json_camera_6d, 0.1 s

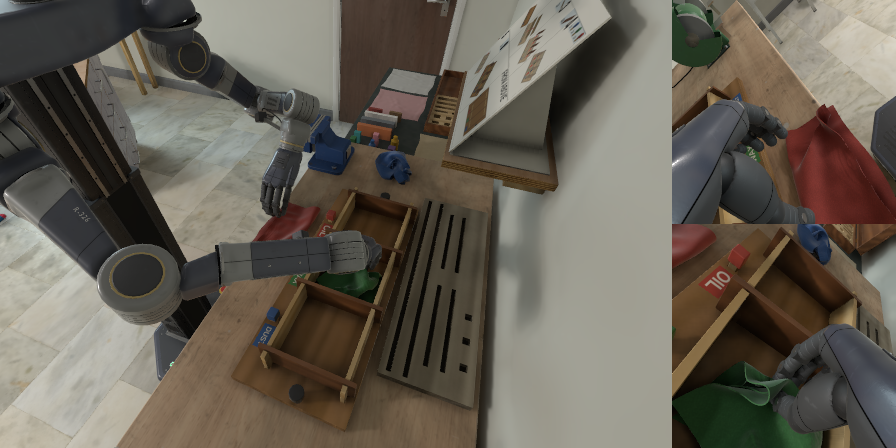R 42 105 793, -1 67 74, 38 -69 62, 1, tips 15 43 122, 21 59 125, 4 60 124, -13 55 122, -28 57 109. L -147 -63 853, -2 68 74, 43 -66 62, 75, tips 15 -2 125, 21 -92 125, 4 -92 125, -12 -93 122, -27 -93 108. Base. Camera 720, 1 -68 -74
{"right": {"position": [0.042, 0.105, 0.793], "rotation": [-0.925, -0.286, 0.248, 0.379, -0.686, 0.621], "gripper": 0.001, "thumb": [0.015, 0.043, 0.122], "index": [0.021, 0.059, 0.125], "middle": [0.004, 0.060, 0.124], "ring": [-0.013, 0.055, 0.122], "little": [-0.028, 0.057, 0.109]}, "left": {"position": [-0.147, -0.063, 0.853], "rotation": [-0.903, -0.328, 0.278, 0.430, -0.660, 0.616], "gripper": 0.075, "thumb": [0.015, -0.002, 0.125], "index": [0.021, -0.092, 0.125], "middle": [0.004, -0.092, 0.125], "ring": [-0.012, -0.093, 0.122], "little": [-0.027, -0.093, 0.108]}, "base": [0.000, 0.000, 0.000]}

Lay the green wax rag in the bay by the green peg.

{"right": {"position": [0.044, 0.103, 0.798], "rotation": [-0.925, -0.287, 0.248, 0.379, -0.696, 0.610], "gripper": 0.000, "thumb": [0.017, 0.055, 0.117], "index": [0.020, 0.050, 0.122], "middle": [0.004, 0.057, 0.123], "ring": [-0.013, 0.056, 0.122], "little": [-0.028, 0.057, 0.109]}, "left": {"position": [-0.147, -0.063, 0.853], "rotation": [-0.903, -0.328, 0.278, 0.430, -0.661, 0.615], "gripper": 0.076, "thumb": [0.015, -0.001, 0.125], "index": [0.021, -0.092, 0.125], "middle": [0.004, -0.092, 0.125], "ring": [-0.012, -0.093, 0.122], "little": [-0.027, -0.093, 0.108]}, "base": [0.000, 0.000, 0.001]}
